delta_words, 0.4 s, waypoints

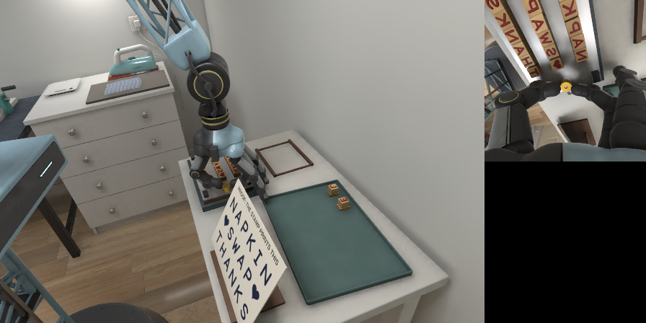R -95 464 572, -3 100 1, 100 3 -8, 17, tips 0 -20 157, 30 95 176, 0 20 158, -30 94 176. Base. Camera 502, -7 57 82, 99 12 0

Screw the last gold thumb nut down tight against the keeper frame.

R down 2 away 1 tipaway 2 ccw 41 tipright 5 open 1t500499500i500500500m500499500 B500500500
